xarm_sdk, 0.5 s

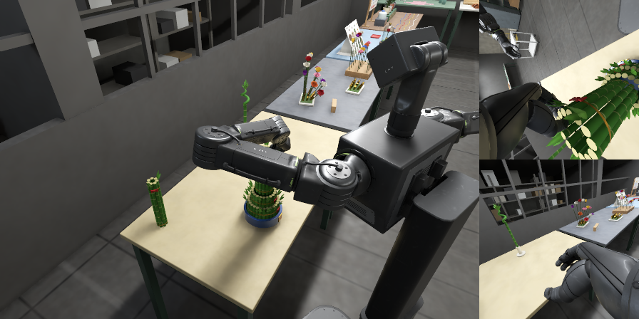R 333 -424 297, 44 63 -64, 82 -58 -1, 42, tips 13 12 105, 17 66 105, 3 67 105, -11 66 102, -23 69 92. L 473 22 347, 72 3 -69, 28 90 33, 9, tips 13 -29 103, 18 -54 108, 4 -48 105, -11 -58 102, -24 -60 92. Base. Camera -244 705 1022, 65 -47 -59, -60 -80 -1
right.set_servo_cartesian([333.3, -424.5, 297.2, -179.3, -49.9, 54.2])
right.set_gripper_position(440)
right.move_thumb(12.8, 12.1, 104.6)
right.move_index(17.5, 66.3, 105.3)
right.move_middle(3.2, 66.6, 105.4)
right.move_ring(-11.0, 66.5, 101.9)
right.move_little(-23.1, 68.6, 91.7)
left.set_servo_cartesian([472.7, 21.7, 347.3, 154.5, 39.9, 145.5])
left.set_gripper_position(94)
left.move_thumb(12.8, -29.4, 103.2)
left.move_index(18.2, -53.9, 107.6)
left.move_middle(3.7, -47.9, 105.5)
left.move_ring(-10.5, -58.3, 101.8)
left.move_little(-23.5, -60.4, 91.8)
base.move(0.0, 0.0, 0.0)

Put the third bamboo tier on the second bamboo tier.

right.set_servo_cartesian([333.2, -424.4, 297.3, -179.3, -49.9, 54.2])
right.set_gripper_position(444)
right.move_thumb(12.7, 11.6, 104.5)
right.move_index(17.5, 66.1, 105.3)
right.move_middle(3.5, 66.8, 105.6)
right.move_ring(-11.0, 66.6, 101.9)
left.set_servo_cartesian([471.7, 20.5, 335.0, 154.2, 39.8, 145.3])
left.set_gripper_position(0)
left.move_thumb(6.8, -45.7, 95.9)
left.move_index(18.0, -48.4, 106.4)
left.move_middle(3.4, -39.0, 101.8)
left.move_ring(-10.5, -58.9, 101.8)
left.move_little(-23.5, -60.3, 91.8)
base.move(0.0, -0.1, 0.0)
